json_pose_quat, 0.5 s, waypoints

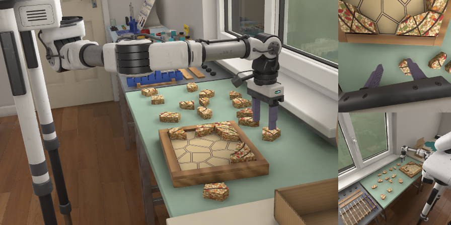R 782 -279 80, 0 0 -100, -20 98 0, 65. Base. Camera 320 -1262 542, 17 92 -37, 98 -21 -7
{"arm": {"position": [0.782, -0.279, 0.080], "rotation": [0.001, 0.103, -0.995, -0.002], "gripper": 0.065}, "base": [0.000, 0.000, 0.000]}

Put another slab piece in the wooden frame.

{"arm": {"position": [0.823, -0.238, 0.071], "rotation": [-0.001, 0.466, -0.885, 0.000]}}
